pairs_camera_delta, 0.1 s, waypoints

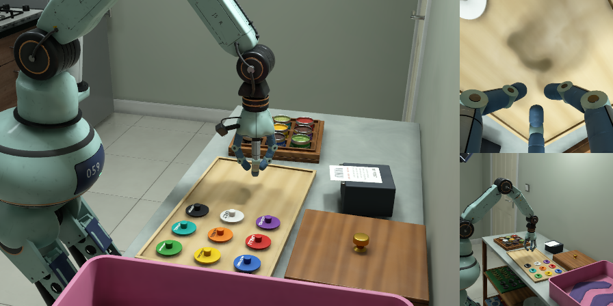R 59 33 1372, 1 90 43, 0 -43 90, 23, tips 0 -21 146, 16 9 145, -16 9 145. Base. Camera 1484, 0 -91 -42

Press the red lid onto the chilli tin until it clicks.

position x=+1 y=+13 z=-28 rotation rx=+0.1 ry=-2.9 rz=-1.3 grip=+5 thumb thumb_x=+0 thumb_y=+0 thumb_z=+0 index index_x=+3 index_y=+2 index_z=+1 middle middle_x=-2 middle_y=+2 middle_z=+1 | base forward=-1 left=+0 turn_left=+0.0
